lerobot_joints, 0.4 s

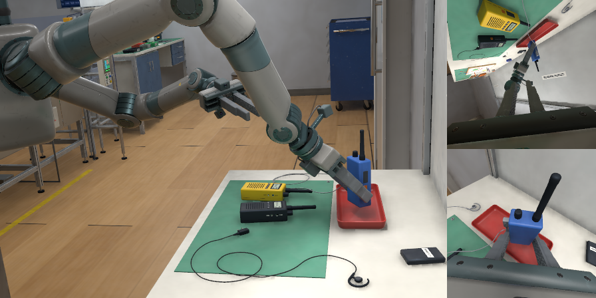R joints -51 127 -4 98 -3 -18 -39, 653 -631 879, 66 -17 -73, -24 -97 0, 55. L joints 57 -1 -63 86 -96 38 -38, 563 -349 1041, -2 -98 -21, 99 -5 15, 24. Torso joints 700. Camera -199 -1467 1336, 49 83 -27, 84 -53 -8
{"right_j1.pos": -50.6, "right_j2.pos": 126.9, "right_j3.pos": -4.3, "right_j4.pos": 98.4, "right_j5.pos": -2.9, "right_j6.pos": -17.9, "right_j7.pos": -39.4, "right_grip.pos": 43, "left_j1.pos": 57.5, "left_j2.pos": -1.0, "left_j3.pos": -62.6, "left_j4.pos": 86.2, "left_j5.pos": -96.2, "left_j6.pos": 38.2, "left_j7.pos": -38.5, "left_grip.pos": 19, "t1.pos": 699.7}

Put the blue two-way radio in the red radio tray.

{"right_j1.pos": -54.3, "right_j2.pos": 125.5, "right_j3.pos": -1.5, "right_j4.pos": 97.3, "right_j5.pos": -4.2, "right_j6.pos": -19.1, "right_j7.pos": -39.4, "right_grip.pos": 35, "left_j1.pos": 57.4, "left_j2.pos": -1.0, "left_j3.pos": -62.6, "left_j4.pos": 86.2, "left_j5.pos": -96.3, "left_j6.pos": 38.2, "left_j7.pos": -38.4, "left_grip.pos": 19, "t1.pos": 699.7}
